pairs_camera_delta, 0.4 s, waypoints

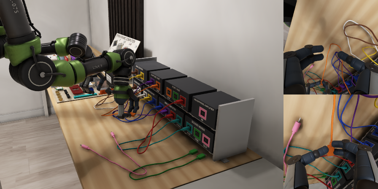R -42 85 1048, 27 80 54, 43 -60 67, 8, tips 0 -13 127, 12 10 129, -12 12 131. L -213 -11 1175, 3 94 34, 58 -29 76, 32, tips 0 25 130, 12 -24 131, -12 -24 131. Base. Camera 1305, 0 -93 -36

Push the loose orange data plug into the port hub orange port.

R: position x=+26 y=-55 z=-11 rotation rx=-9.4 ry=-28.6 rz=-14.0 grip=-8 thumb thumb_x=+0 thumb_y=+10 thumb_z=-6 index index_x=+0 index_y=-8 index_z=-4 middle middle_x=+0 middle_y=-10 middle_z=-6 | L: position x=+0 y=+0 z=+0 grip=+1 thumb thumb_x=+0 thumb_y=+0 thumb_z=+0 index index_x=+0 index_y=+0 index_z=+0 middle middle_x=+0 middle_y=+0 middle_z=+0 | base forward=+0 left=+0 turn_left=+0.0
